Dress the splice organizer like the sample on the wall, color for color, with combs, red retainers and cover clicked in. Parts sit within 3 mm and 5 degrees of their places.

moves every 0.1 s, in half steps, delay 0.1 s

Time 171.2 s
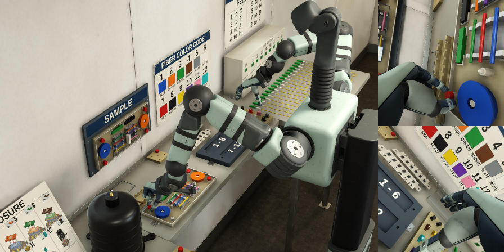C531 R559748719499600500415500553080t513490603i518589604m503590605r489590602e644680719 L465785603465593488547506412009t512477605i513449606m506463555r492465550e509675584

Lt500505499i499493499m500500502r500501502
Lt500504500r500501503
Lt499501500i499496500r500501504
L501496498t500499500i500499500m500500502r500500503
L501486498t500498500r500500503
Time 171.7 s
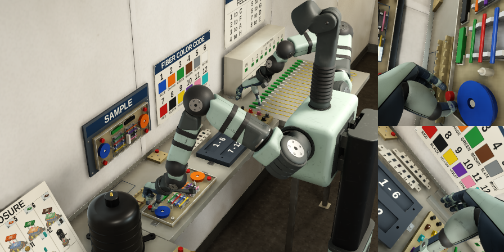C531 R559748719500600500415500553080t513490603i518589604m503590605r489590602e644680719 L465785603465593488547506412015t513480605i513442606m506463557r492466554e509675584

L502476504
L503474528500504500500m499500502
L503480557500508500500
L503488583500512500500
L501494599499516502500m500500502
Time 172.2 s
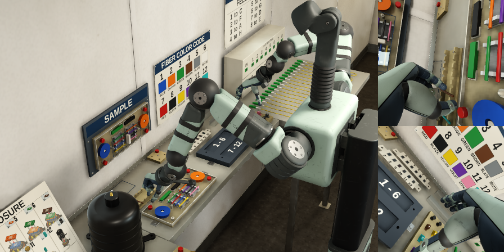C531 R559748719499600500415500553080t513490603i518589604m503590605r489590602e644680719 L465780615465593490542506410014t513479604i513443605m505463560r492466556e514671591

L504498603499518502500
L504500603502518501500
L502500602502520501500m500500501
L503498600500522500500
L503498600500522500500
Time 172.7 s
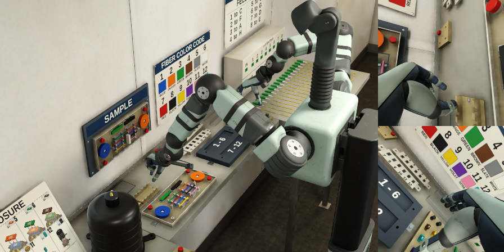C531 R559748719499600500415500553080t513490603i518589604m503590605r489590602e644680719 L466780644463593496525506403013t513479604i513443606m505463562r492466556e518676603

L502498602502520501500
L502498602502520501500
L502498602502520501500
L503498600502520501500
L503500598502518501500
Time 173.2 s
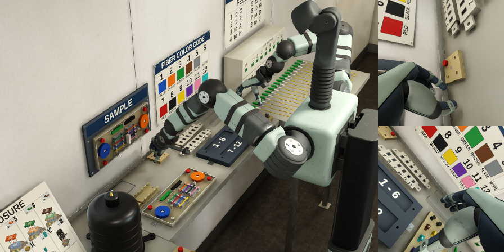C531 R559748719499600500415500553080t513490603i518589604m503590605r489590602e644680719 L466779673462592504506507400013t513479604i513443605m505463562r492466556e520686613

L504502589502514501500e491560518
L503502572500510500500e491556513
L499506545500506500500e494548508
L502510526502504501500
L502508508
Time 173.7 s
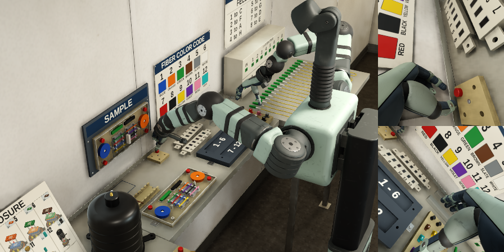C531 R559748719500600500415500553080t513490603i518589604m503590605r489590602e644680719 L466781691463592507498506400013t513479604i513443605m505463562r492466556e519698616

L502504501
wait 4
L501498496
hold
L502496494
hold
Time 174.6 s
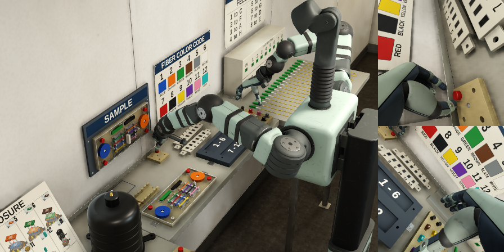C531 R559748719499600500415500553080t513490603i518589604m503590605r489590602e644680719 L466782691462592507497507400013t513479604i513443606m505463562r492466556e518699616

L501498496
hold
hold
L501506496
L501514496
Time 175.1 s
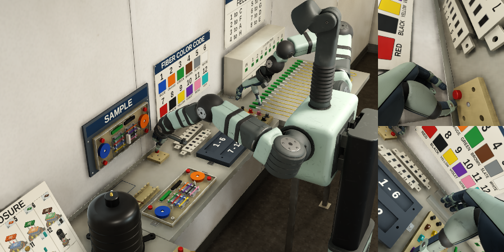C531 R559748719499600500415500553080t513490603i518589604m503590605r489590602e644680719 L466783691462592507497507400013t513479604i513443605m505463562r492466556e518700616

L502516497
L501514498
L501508498
L502504497
hold
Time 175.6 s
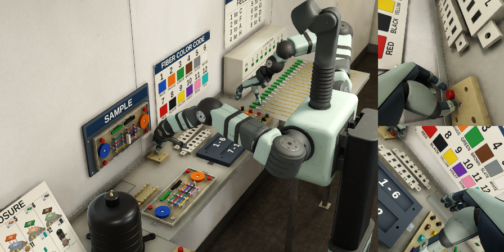C531 R559748719499600500415500553080t513490603i518589604m503590605r489590602e644680719 L466786691462592507497507400013t512479604i513443606m505463562r492466556e518703617

hold
L501502496
hold
Lt501498500i500502500
Lt501495500i500505500
Li500505500
Li500506500
Lt501495500i500506500
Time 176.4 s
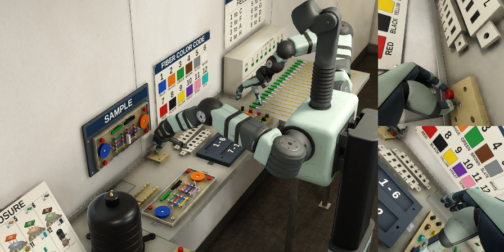C531 R559748719499600500415500553080t513490603i518589604m503590605r489590602e644680719 L466786691462592507497507400008t512475604i513447606m505463562r492466556e518703617

Li501506500
Lt501499500i500503499
Lt501495498i501507497r500500499
Lt502490497i502510496m500500497r500500497
Lt502487496i502512496
